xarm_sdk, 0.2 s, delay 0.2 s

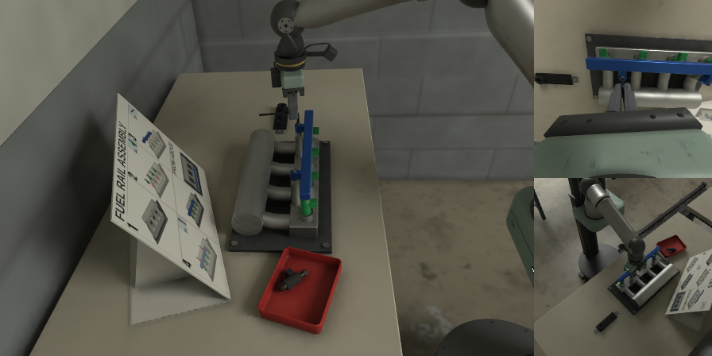R 614 -215 168, 0 0 -100, -13 99 0, 5. Camera 542 707 729, 12 -77 -63, -99 -10 -8
arm.set_servo_cartesian([614.3, -214.8, 167.8, -179.9, -0.1, -172.3])
arm.set_gripper_position(35)

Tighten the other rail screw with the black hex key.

arm.set_servo_cartesian([614.4, -214.1, 166.5, -180.3, 0.1, -173.2])
arm.set_gripper_position(143)
